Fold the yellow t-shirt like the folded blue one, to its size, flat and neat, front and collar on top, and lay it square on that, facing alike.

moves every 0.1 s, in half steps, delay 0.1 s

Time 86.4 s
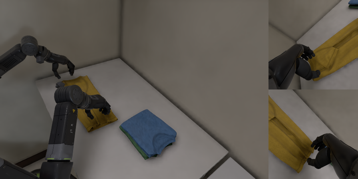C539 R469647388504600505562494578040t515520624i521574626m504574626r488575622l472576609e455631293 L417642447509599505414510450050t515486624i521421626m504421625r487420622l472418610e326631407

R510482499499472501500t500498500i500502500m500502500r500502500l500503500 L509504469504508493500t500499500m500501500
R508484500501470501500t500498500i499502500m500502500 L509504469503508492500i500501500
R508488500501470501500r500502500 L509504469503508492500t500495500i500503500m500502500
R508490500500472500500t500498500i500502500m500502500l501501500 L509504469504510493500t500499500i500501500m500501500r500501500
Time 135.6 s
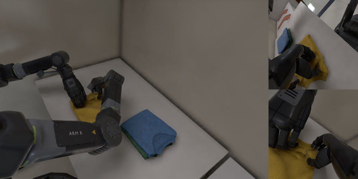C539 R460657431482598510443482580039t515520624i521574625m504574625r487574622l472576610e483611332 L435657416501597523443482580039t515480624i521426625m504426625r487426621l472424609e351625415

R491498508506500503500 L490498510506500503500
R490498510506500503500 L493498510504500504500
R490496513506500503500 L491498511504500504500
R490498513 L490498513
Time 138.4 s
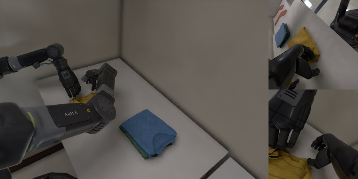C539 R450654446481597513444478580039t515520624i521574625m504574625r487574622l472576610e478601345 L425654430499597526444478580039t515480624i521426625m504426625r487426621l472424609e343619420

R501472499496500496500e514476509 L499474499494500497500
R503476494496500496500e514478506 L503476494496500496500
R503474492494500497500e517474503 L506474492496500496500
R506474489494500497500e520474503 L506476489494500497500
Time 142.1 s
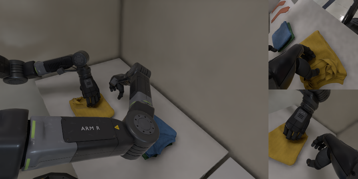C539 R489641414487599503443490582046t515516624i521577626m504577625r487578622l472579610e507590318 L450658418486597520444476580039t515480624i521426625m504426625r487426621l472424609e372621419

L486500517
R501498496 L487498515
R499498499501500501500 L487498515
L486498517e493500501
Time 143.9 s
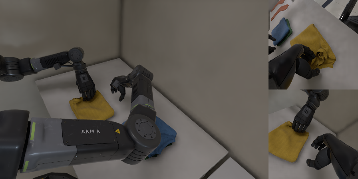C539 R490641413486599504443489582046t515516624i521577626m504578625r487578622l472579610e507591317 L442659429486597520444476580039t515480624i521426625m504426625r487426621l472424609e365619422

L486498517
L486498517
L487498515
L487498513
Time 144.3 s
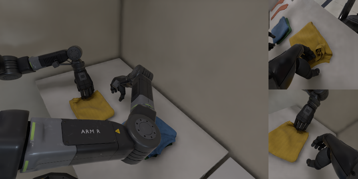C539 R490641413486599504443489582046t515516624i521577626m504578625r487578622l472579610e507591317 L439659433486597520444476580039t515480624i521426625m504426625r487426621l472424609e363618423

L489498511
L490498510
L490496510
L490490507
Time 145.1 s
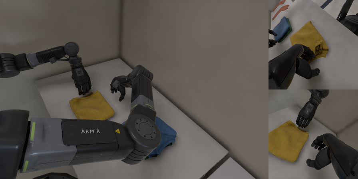C539 R490641413486599504443489582046t515516624i521577626m504578625r487578622l472579610e507591317 L435655437488598518444478580039t515480624i521426625m504426625r487426621l472424609e360616425

L499472490496500496500t500501500i500499500m500499500r500499500l500499500
L502472484496500496500
L504472479494500494500t500501500r500499500
L507472473494500494500t500501500
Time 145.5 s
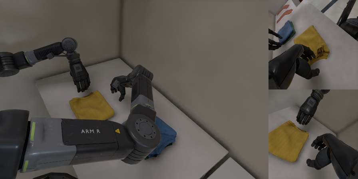C539 R490641413486599504443489582046t515516624i521577626m504578625r487578622l472579610e507591317 L435649435491598515444483581040t515481624i521425625m504425626r487425621l472423609e359616425

L512472466493500493500t500501500i500499500m500499500r500499500l500499500
L514472460493500493500t500501500
L517472458494500491500t500501500r500499500l500499500
L514476460496500493500
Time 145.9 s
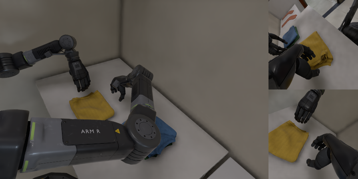C539 R490641413486599504443489582046t515516624i521577626m504578625r487578622l472579610e507591317 L438644428496599510443489581042t515481624i521424625m504424626r487424621l472422609e360617424

L512482469496500496500
L507490482497500497500
hold
hold
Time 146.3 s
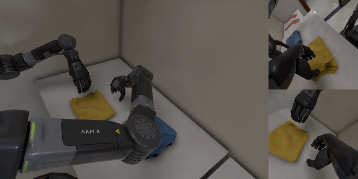C539 R490641413486599504443489582046t515516624i521577626m504578625r487578622l472579610e507591317 L440641423499600508443493582042t515482624i521424625m504424626r487424621l472422609e361618423

hold
L499502493501500501500
L499506484503500503500
L497512477504500504500
L496518473507500504500
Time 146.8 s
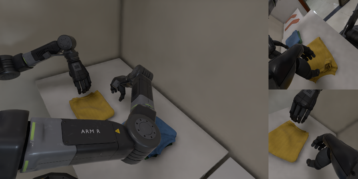C539 R490641413486599504443489582046t515516624i521577626m504578625r487578622l472579610e507591317 L440642421498600509443491581043t515482624i521424625m504424626r487424621l472422609e361619422

L495522472508500506500
L493524470507500507500
L492526472507500507500
L490528476508500509500e497514483
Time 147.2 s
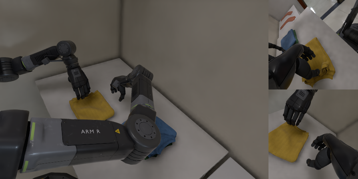C539 R490641413486599504443489582046t515516624i521577626m504578625r487578622l472579610e507591317 L439647416493599514443484581043t515482624i521424625m504424626r487424621l472422609e360621420

L490528484507500507500
L487528490506500506500
L483530500504500504500
L480528508503500506500
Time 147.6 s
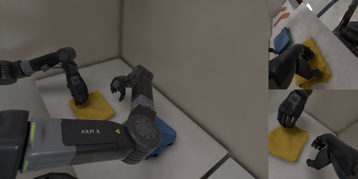C539 R490641413486599504443489582046t515516624i521577626m504578625r487578622l472579610e507590317 L436654413488598519444478580043t515482624i521424625m504424626r487424621l472422609e358623417

L482520513
L484512515
L486506517
L486504517
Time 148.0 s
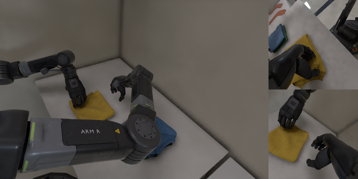C539 R490641413486599504443489582046t515516624i521577626m504578625r487578622l472579610e507591317 L433658416486597519445476580043t515482624i521424625m504424626r487424621l472422609e355622418

L484502518
L484500518
L486500517
L486502517
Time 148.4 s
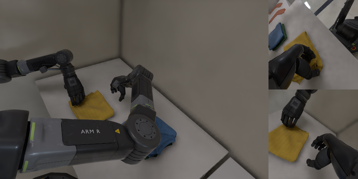C539 R490641413486599504443489582046t515516624i521577626m504578625r487578622l472579610e507591317 L430659420486597519445476580043t515482624i521424625m504424626r487424621l472422609e352621419

L486502517
L486500514
L487500513
L489500514
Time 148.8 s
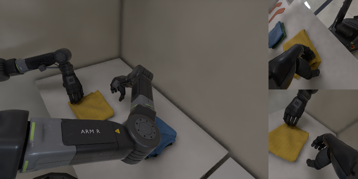C539 R490641413486599504443489582046t515516624i521577626m504578625r487578622l472579610e507591317 L427659424486597519445476580043t515482624i521424625m504424626r487424621l472422609e350620420

L490500513
L493498507
L493498504
L494498503
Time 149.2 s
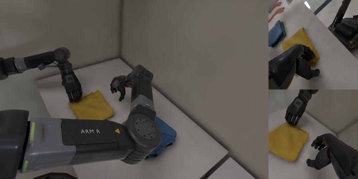C539 R490641413486599504443489582046t515516624i521577626m504578625r487578622l472579610e507590317 L425660426486597519445476580043t515482624i521424625m504424626r487424621l472422609e348619421

hold
L500498500
hold
hold
L499488499501500499500
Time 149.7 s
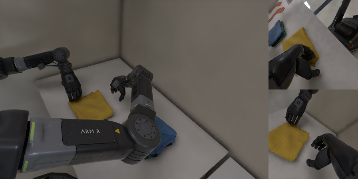C539 R490641413486599504443489582046t515516624i521577626m504578625r487578622l472579610e507590317 L425660427486597519445476580043t515482624i521424625m504424626r487424621l472422609e348619421

L499476499
L499464499501500496500
L501456499
L501458499501500496500
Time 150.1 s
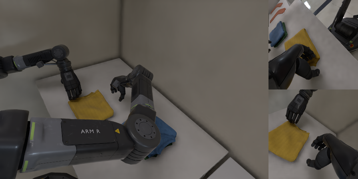C539 R489641413486599504443489582046t515516624i521577626m504578625r487578622l472579610e507591317 L425654427488597520444477579043t515482624i521424625m504424626r487424621l472422609e348618422

L503466497501502496500
L509472492501502496500
L514474483501502496500t500501500i500499500m500499500r500499500l500499500
L520478472500500494500
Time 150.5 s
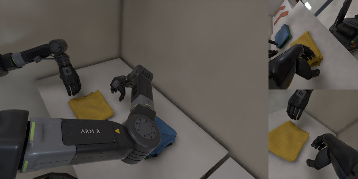C539 R489641413487599504443489582046t515516624i521577626m504578625r487578622l472579610e507590317 L427648426491597521444478580043t515482624i521424625m504424626r487424621l472422609e349617423

L527480465501500496500
L533484459503502494500e531516489
Re504492501 L534486455
L529492461501500496500
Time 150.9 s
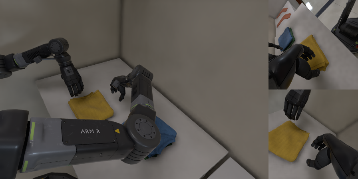C539 R489641413486599504443489582046t515516624i521577626m504578625r487578622l472579610e508590317 L433644419495597522444479580044t515483624i521423625m504423626r487423621l472421609e355620421

L521494470
L511498483
R499498499
hold
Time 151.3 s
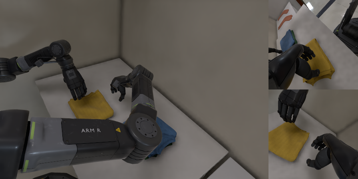C539 R490641413486599504443489582046t515516624i521577626m504578625r487578622l472579610e508589317 L437644414496597523444479580044t515483624i521423625m504423626r487423621l472421609e358621420

hold
hold
R497498494 L503500492
R496498490t500501500i500499500m500499500 L507500484501500499500
R493500484503500500500 L513498476
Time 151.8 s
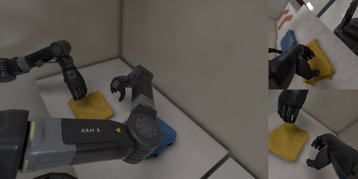C539 R489641412486599504443489582046t515517624i521577626m504578625r487578622l472579610e508590316 L437644413497597523444479580044t515483624i521423625m504423626r487423621l472421609e358621420

R489502480504500501500r500499500l501499499 L517498469501502499500i500501500m500501500r500501500l500501500
R487506476503500503500m500499500 L523498463501502499500
R487508476503500503500r500498500l500499500 L526500461t500499500i499500500
R487508476503500503500t500505500i500497500m500499500 L524502459500500497500i500501500
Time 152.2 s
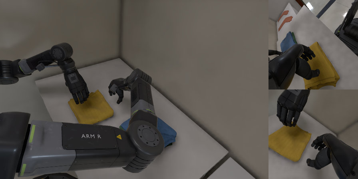C539 R487643408485599506443487581044t515517624i521576626m504576625r487577622l473578609e509591311 L442644406497597524444479580044t515483624i521424625m504424626r487424621l472422609e363623418

R486510477504500501500t500502500i500498500m500498500r500498500l500499500 L523502461501500496500i499500500m500501500r500501500l500501500
R487510479504500501500t500503500i500498500 L521504462t501495500i500502500m500502500
R487512482503500503500t500499500l500499500 L523504463t501500500i501500500m500501500r500501500
R489512483l500499500 L523504463t500496500i500503500m500502500
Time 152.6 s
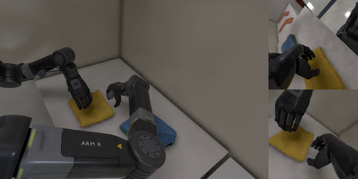C539 R484645404484598508444484581039t515520624i521574625m504574625r487575622l473577609e509594305 L447645398499597525444479580039t515480624i521425625m504426626r487424621l472423609e368625415

R489514483501500501500t500499500i500499500r500499500 L521506465t500501500i500500501m500501500r500501500l500501500
R489516483503500503500t500501500m500499500l500499500 L520508466i500501500
R490518484r500499500l500499500 L517512466t500501500i500501500r500502500l501502500
R492520486t500504500i500498500m500499500 L517520469t500499500e514512475
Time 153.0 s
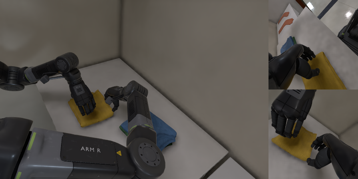C539 R483649401482598510444482581038t515520624i521573625m504574625r487574622l472576609e509596302 L452647391499597525444479580039t515480624i521426626m504427626r487426621l472424609e372626411

R490522487503500500500t500501500i500499500m500499500r500499500l500499500 L517526469t500499500m500501500
R490522490t500503500i500498500m500499500 L516526473500500497500i500501500
R492520491t500499500i500501500 L511526477
R494514494i500501500 L507522482
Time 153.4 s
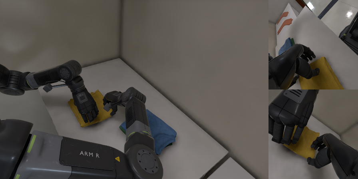C539 R481654399482598511444481581035t515522624i521571625m504573625r487573622l472575609e508599300 L455653386500597525443480580037t515479624i521428626m504427625r487427621l473425609e374628407

R496510496 L506514489499500499500
L500506494
L499500499
R497498500
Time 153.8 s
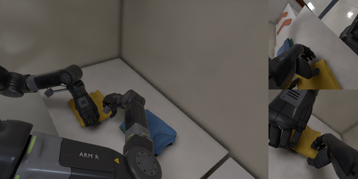C539 R481655398482598511444481581037t515521624i521573625m504572625r487573622l472575609e507600299 L456655384500597524443480580037t515479624i521428626m504427625r487427621l473425609e374629405

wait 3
R496498501 L497498500
hold
hold
L497498500
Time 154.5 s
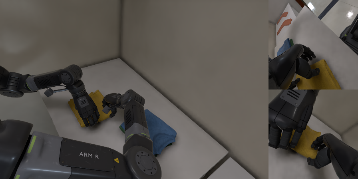C539 R480655399482598511444481581037t515521624i521573625m504572625r487573622l472575609e507600300 L456655384500597524443480580037t515479624i521428626m504427625r487427621l473425609e374629406

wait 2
R499502501t500501500 L499502501t500499500
R499506501t500500501i500499500r500499500l500499500 L499508501i500501500m500501500r500501500l500501500
R497512500t500501500 L497514500
R499516499 L499516499t500499500
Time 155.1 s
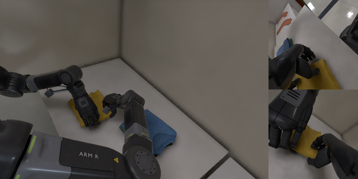C539 R480657399482598511444481581036t515521625i521572625m504572625r487572622l472575609e507600300 L456657384500597524443480580035t515479624i521428626m504428625r487427621l473425609e373629405

R500518500m500499500 L499518499
R500518500t500501500i500499500m500499500r500499500l500498500 L499518499499500499500
R500516500l500499500 L497516500
R499516501499500499500 L497516500
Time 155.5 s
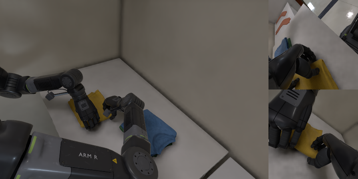C539 R481661399482598511444481581034t515523624i521571625m504572625r487572622l472573609e505602301 L456661384500597523443481580035t515478624i521429626m504428625r487428621l473426609e372630405

R497514500l500501500 L499514499
R499512499i500501500 L499510499
hold
hold
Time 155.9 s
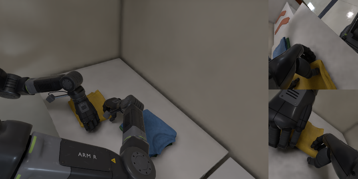C539 R481663399482598510444481581034t515523624i521572625m504572625r487571622l472574609e505603301 L456663384501597523443481580034t515478624i521429625m504428625r487428621l473426609e371630404

L499502501
hold
Rt500501500i500498500m500497500r500499500l500498500 Lt500498500i500501500m500502500r500502500l500502500
R499500501501500501500t500504500m500499500r500495500l500494500 L497500503501500501500t500496499i500502499r500507500l500507500
R497500503503500503500t500502500i500498500m500498500r500498500l500498500 L497502503503500503500t500492498i500504499m500502499
R497500503503500503500t500502500i500498500r500495500l500496500 L497500503506500503500t501491498i500505499m500502499r500505500l500505500
R497500503504500501500t500506499i500496500m500497500r500496500l500496500 L497500503506500503500t501495499i500502500
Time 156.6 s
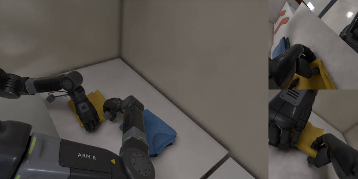C539 R481663399481597512444479580030t515525624i521569625m504570625r487568622l472570609e504604301 L456664385500597524444480580026t515473623i521432624m504431625r487434621l473432609e372630404

R497500503504500501500t500502500m500496500r500499500l501499500 Lt500497500i500502500
R496500501504500504500t500503499m500499500r500497500l501497500 L497498503503500503500t500497500m500501500r500501500l500501500
R496500501504500504500t500507499i500496499m500498500r500497500l500497500 L497498503504500504500t500496500i500502500m500502500
R497500503506500503500t500509498i500495499r500497500 L497500503507500504500r500502500l500502500
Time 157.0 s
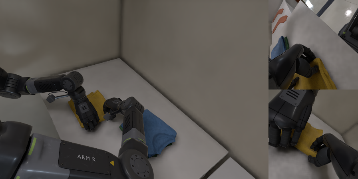C539 R480663400479597515445476580023t516529624i521566625m504567625r487565622l473566609e503606300 L455664385497596527444476579020t515469623i521435624m504432624r487436621l472434609e373630405

R497500503506500503500m500498500r500498500l500498500 L496500501507500504500i500502500m500502500r500502500l500502500
R497500503507500504500t500505499i500496499m500498500r500497500l500498500 L496500501507500504500t500497499i500502500m500502500r500503500l500503500
R497500503507500504500t500504499e497506497 L497500503507500504500t500498500
R496500501507500504500i500497499m500498499l500498500 L497500503507500504500t501500500r500502500
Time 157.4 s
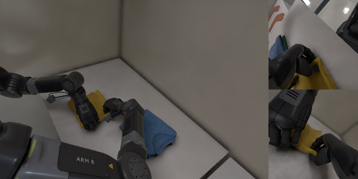C539 R480663400476595519445470578012t516536623i521562625m504565625r487562622l472563609e502607299 L455664386495595532445470578015t515466623i521437624m504435625r487438621l472437609e374629405

Rr500498500 Lt500502501l500501500
L499500501501500501500t501500500m500501500r500502500l500501500
R499500501 Lt500498500i500501500
Lt500497499i500502500m500502500l500501500
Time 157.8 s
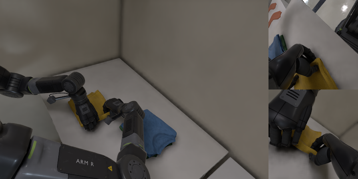C539 R480663401475594522446468578010t516537622i521562624m504564624r487560622l472562609e502608299 L455664386493594534445467577015t515467623i521438624m504436624r487440622l472438609e375629405

R499500501501500501500 Lt500495499
R499500501503500503500 L497500500503500503500t500497499i500502500l500501500
R497500500504500504500 L497500500506500503500t500499500r500501500
R497500500504500504500t500502500 L499500499507500504500t500501500l500501500
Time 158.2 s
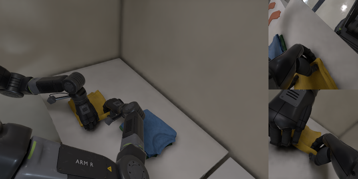C539 R479663401473593523446465577010t516537622i521562624m504564624r487560622l472562609e501609298 L455664386492593536446465577012t515465623i521440624m504437625r487441622l472439609e376629405

R497500500507500504500 L500498500507500504500
R499500501507500504500i500497500 L500498500506500506500r500501500
R497500500507500504500t500503499m500498500l500499500 L499498501506500503500i500499500e510492510
R497500500507500504500 L497500500506500503500e510488516
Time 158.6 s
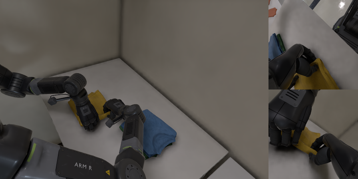C539 R479663401470591528448460575009t516538622i521561625m504564624r487560622l472561609e500611297 L455663386488591540447460575013t515466623i521440624m504437625r487442622l472440609e378628405

R497500500504500504500i499497499r500499499 L497500500506500503500e510488516
R499500501503500503500i499496499m500498500l500499500
Rr500499500 L499498501501500501500
hold
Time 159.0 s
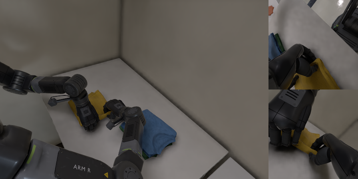C539 R479663401468590530448457574008t516538622i521560625m504562625r487559621l472560609e499612297 L454663386487589543448457574013t515466623i521439624m504437625r487442622l472440609e380626408

Rt499503499r500499500
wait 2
R496494501t500506499i500496499m500498500 L497496500t501498500i500501500m500501500
R496490501499500499500 L496490501499500499500t501497500
R496484504t500506498i500495498m500498499r500499500l500499500 L496484504i500502500
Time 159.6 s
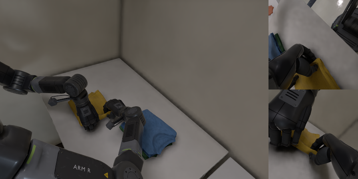C539 R479663401469590530448457574006t516539623i521560625m504561625r487558622l472560609e499612297 L454663387487590543448457574011t515465623i521439624m504438625r487442622l472440609e380626408

R494478506497500497500t500507498i500494499m500497499r500498500l500498500 L496480504497500497500t500497500m500501500l500501500
R494476506 L496478504t500497499i500502500r500501500
R496476504497500497500 L494476506496500499500t500497499i500502500m500502500r500502500l500502500
R496476504t500507498i500494498m500497500r500498500l501499500 L496476504i500503499
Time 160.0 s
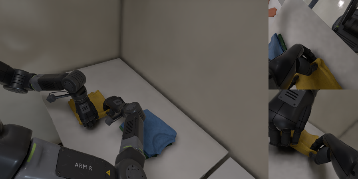C539 R478659402470591528448459575005t516539623i521559625m504560624r487557622l472558609e501609297 L454659387488591541447460575008t515463623i521441625m504439625r487443622l472441609e379626409

R496476504497500497500t500508498 L496478504499500499500t500497500
R494476506t500508497i500494498l500499500 L496476504497500497500m500501500
R494476506496500499500t500509497i500493498m500497499r500499500l500498500 L494476506t501497499i500502500m500501500r500501500
R494480503r500499500 L494482503t501496499i500503500m500502500r500502500l500501500
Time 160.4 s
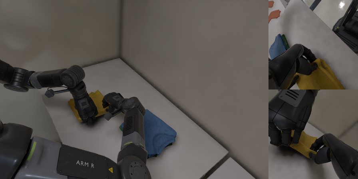C539 R478654403471592526447462576005t516539623i521559625m504559625r487555622l472557609e503607298 L453654388490591539447462575006t515462623i521441624m504440625r487444622l472442609e379625411

R497484503i499493498 L496488501499500499500
L497492500t501495499i500504499l500502500
Rr500499500 Lm500502499r500501500
R497498500 Lt501494498i500505498m500503499
